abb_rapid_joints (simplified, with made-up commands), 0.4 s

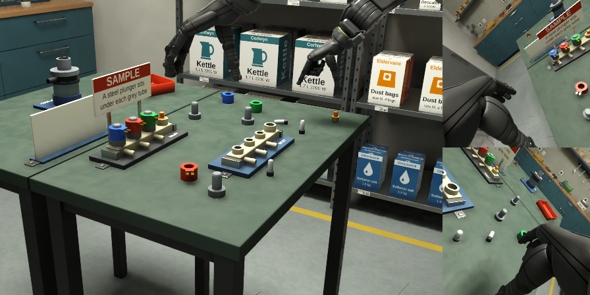R joints 94 81 -120 141 32 -59 76, 391 -260 107, 0 0 -100, 100 4 0, 60, tips 13 -10 103, 13 89 104, 5 36 65, -8 34 55, -18 33 50. L joints 126 76 -121 116 74 -62 45, 505 332 260, 0 0 -100, -100 0 0, 81, tips 13 10 103, 18 -89 104, 3 -90 105, -11 -90 102, -24 -88 86. Torso joints 788. Base. Camera 262 1067 447, 26 -89 -37, -96 -29 2
T_ROB_R: MoveAbsJ [93.5,81.4,-120.0,141.0,31.5,-58.7,76.3], v10, fine, tool0;
T_ROB_R: g_MoveTo 60.1;
T_ROB_R: Set_thumb [12.7,-10.4,103.2];
T_ROB_R: Set_index [13.1,88.9,103.9];
T_ROB_R: Set_middle [5.2,35.8,64.6];
T_ROB_R: Set_ring [-8.2,33.5,55.2];
T_ROB_R: Set_little [-18.1,32.8,49.7];
T_ROB_L: MoveAbsJ [126.1,75.7,-121.4,116.3,74.1,-61.5,44.7], v10, fine, tool0;
T_ROB_L: g_MoveTo 80.6;
T_ROB_L: Set_thumb [12.6,10.3,103.3];
T_ROB_L: Set_index [17.7,-89.1,104.2];
T_ROB_L: Set_middle [3.4,-89.6,105.2];
T_ROB_L: Set_ring [-10.5,-90.1,102.1];
T_ROB_L: Set_little [-23.7,-87.9,85.7];
Set_torso [788.5];
Set_base [0.0,0.0,0.0];

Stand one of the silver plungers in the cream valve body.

T_ROB_R: MoveAbsJ [94.6,81.6,-120.1,136.7,38.8,-49.8,63.1], v50, fine, tool0;
T_ROB_R: g_MoveTo 41.7;
T_ROB_R: Set_thumb [12.6,2.7,104.3];
T_ROB_R: Set_index [12.1,75.0,105.8];
T_ROB_R: Set_middle [4.9,36.1,62.4];
T_ROB_R: Set_ring [-8.3,33.5,55.3];
T_ROB_R: Set_little [-18.0,32.8,49.8];
